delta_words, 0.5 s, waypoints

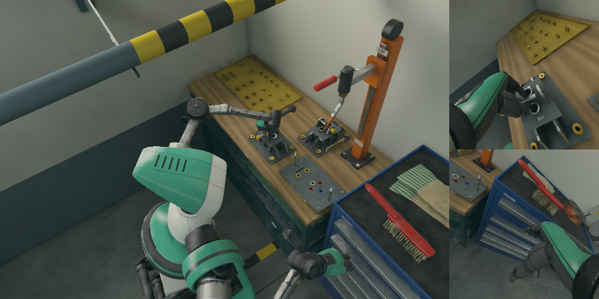R 170 1019 341, 0 100 0, 91 0 41, 96, tips 15 -12 123, 21 106 124, 4 106 125, -13 107 122, -28 104 102. L 56 1116 1035, 9 99 5, 47 0 -88, 0, tips 15 -36 124, 16 -57 125, 6 -45 63, -10 -43 56, -22 -42 51. Base. Camera 1217, -11 76 64, 99 15 0

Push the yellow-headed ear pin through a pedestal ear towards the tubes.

R right 1 tipaway 0 L right 3 up 1 away 3 tipaway 0t502484495i503515494m500500500r500500500l500500500 B500500500
